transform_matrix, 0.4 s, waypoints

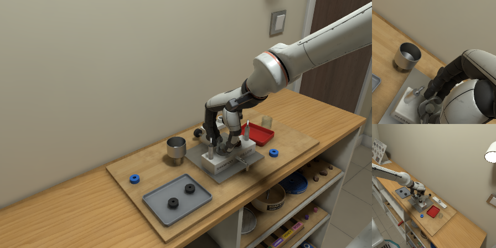R 557 38 99, 1 0 -100, 100 0 1, 28, tips 22 41 177, 34 88 178, 9 92 178, -14 58 84, -30 58 76. Base. Camera 63 507 577, 70 -49 -52, -59 -81 -4
matrix: -0.004 1.000 0.011 0.557 1.000 0.004 -0.002 0.038 -0.002 0.011 -1.000 0.099; gripper: 0.028; thumb: 0.022 0.041 0.177; index: 0.034 0.088 0.178; middle: 0.009 0.092 0.178; ring: -0.014 0.058 0.084; little: -0.030 0.058 0.076
base: 0.000 0.000 0.000

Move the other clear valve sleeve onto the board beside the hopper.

matrix: 0.001 1.000 0.014 0.557 1.000 -0.001 0.002 0.037 0.002 0.014 -1.000 0.102; gripper: 0.013; thumb: 0.022 0.047 0.175; index: 0.033 0.084 0.177; middle: 0.009 0.089 0.177; ring: -0.014 0.060 0.082; little: -0.030 0.058 0.074
